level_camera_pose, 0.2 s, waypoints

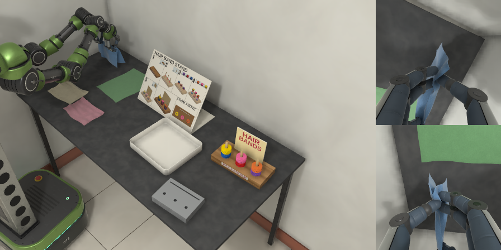R -445 1279 2024, 9 99 10, -64 14 -76, 0, tips 0 -4 142, 12 9 145, -12 7 145. L -540 1278 2110, 7 99 13, 47 -14 87, 0, tips 0 4 142, 12 -9 145, -12 -9 145. Base. Camera 2214, 0 69 73, 100 0 0
R389820756509599510436514424000t500500500i500500500m500500500 L365820777507599513547486587000t500500500i500500500m500500500 B500500500

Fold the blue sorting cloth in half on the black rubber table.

Rt500512494i500488495m500488495 Lt500488494i500513494m500512495
